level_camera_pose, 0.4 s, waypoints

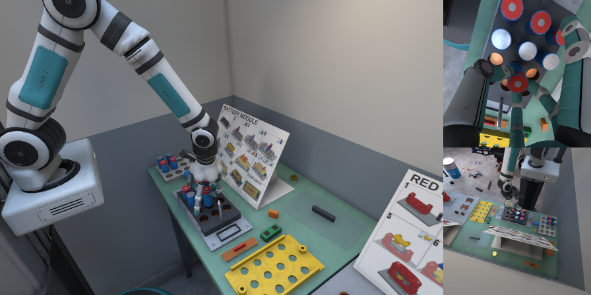R -106 547 676, -12 97 19, 99 11 3, 26, tips 0 -21 146, 89 -29 145, 12 17 146, -13 17 146, -90 -29 145. Base. Camera 656, -5 49 87, 100 10 0
R474637419488597519599511503026t500500500i500500500m500500500r500500500l500500500 B500500500

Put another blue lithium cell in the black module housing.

R474639419488597519599511503012t500516491m492488492r509487492
